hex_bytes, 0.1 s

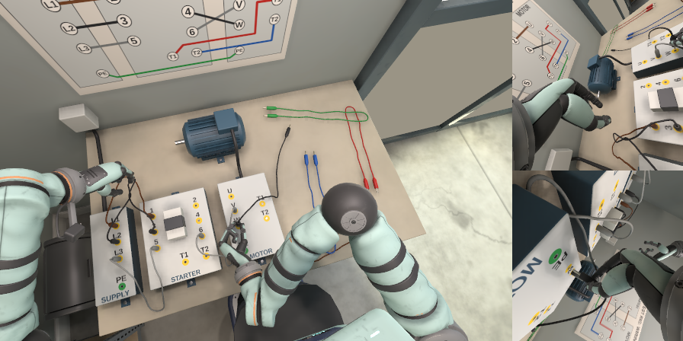R -8 675 80, 23 38 90, -97 0 24, 1, tips 13 30 104, 13 50 105, 6 38 52. L -264 554 153, 0 100 0, -59 0 -80, 10, tips 13 -23 104, 13 -55 106, 6 -37 62. Base. Camera 781, 6 94 33, 100 -6 0

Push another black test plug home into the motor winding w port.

800800800800800800FFF800800800800800800800800800800800800800800800DFB800800800800800800800800800800800800
